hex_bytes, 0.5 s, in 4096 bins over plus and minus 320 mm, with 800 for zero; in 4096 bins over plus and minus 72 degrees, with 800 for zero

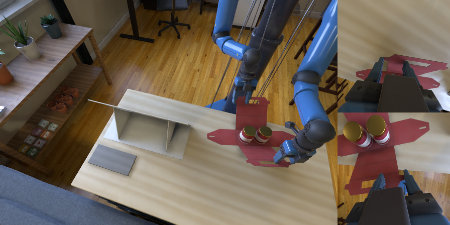R 354 744 580, -2 93 -36, -100 0 6, 55. L 465 743 269, -1 100 -5, -100 0 5, 54. Base. Camera 847, -2 82 57, 100 2 0

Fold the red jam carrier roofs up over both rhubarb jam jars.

8FE80779980B7AB80245B73680474680792A800462800800800
